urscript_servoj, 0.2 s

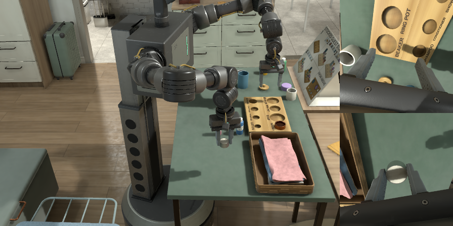R joints 118 47 -120 129 -71 9 -130, 419 -313 152, 0 0 -100, -87 -49 0, 37. L joints 108 28 -113 107 -71 10 95, 511 211 133, 0 0 -100, -95 -31 0, 75. Torso joints 726. Base. Camera 696 -1444 1081, -34 76 -56, 93 37 -6
servoj([2.0559, 0.8196, -2.1028, 2.2565, -1.2387, 0.1486, -2.2771]) # right
rq_move(170) # right
servoj([1.8774, 0.4920, -1.9794, 1.8663, -1.2403, 0.1797, 1.6645]) # left
rq_move(80) # left
set_torso([0.726])
set_base([0.000, 0.000, 0.0000])

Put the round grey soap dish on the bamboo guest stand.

rq_move(176) # right
servoj([1.9042, 0.6217, -1.9906, 1.9786, -1.2670, 0.1569, 1.6397]) # left
rq_move(69) # left
set_base([0.000, 0.000, -0.0003])
